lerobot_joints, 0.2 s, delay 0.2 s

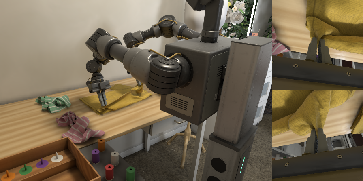R joints 106 7 -129 71 -71 55 -23, 518 -147 889, -49 9 -87, -17 -99 0, 4. L joints 100 -3 -135 60 -75 53 -46, 528 135 839, -46 8 -88, -18 -98 0, 6. Torso joints 664. Base. Camera -342 852 1392, 61 -69 -39, -74 -68 4
{"right_j1.pos": 105.5, "right_j2.pos": 7.0, "right_j3.pos": -129.4, "right_j4.pos": 70.5, "right_j5.pos": -71.2, "right_j6.pos": 55.0, "right_j7.pos": -23.1, "right_grip.pos": 3, "left_j1.pos": 99.9, "left_j2.pos": -3.3, "left_j3.pos": -135.3, "left_j4.pos": 60.0, "left_j5.pos": -75.1, "left_j6.pos": 52.5, "left_j7.pos": -45.9, "left_grip.pos": 6, "t1.pos": 663.9, "forward.pos": 0.0, "left.pos": 0.0, "turn_left.pos": 0.0}

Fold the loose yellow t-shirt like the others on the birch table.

{"right_j1.pos": 105.8, "right_j2.pos": 8.1, "right_j3.pos": -128.0, "right_j4.pos": 72.5, "right_j5.pos": -71.2, "right_j6.pos": 53.4, "right_j7.pos": -21.8, "right_grip.pos": 2, "left_j1.pos": 99.9, "left_j2.pos": -3.4, "left_j3.pos": -135.4, "left_j4.pos": 60.0, "left_j5.pos": -75.1, "left_j6.pos": 52.6, "left_j7.pos": -45.9, "left_grip.pos": 7, "t1.pos": 663.9, "forward.pos": -0.1, "left.pos": 0.0, "turn_left.pos": 0.0}
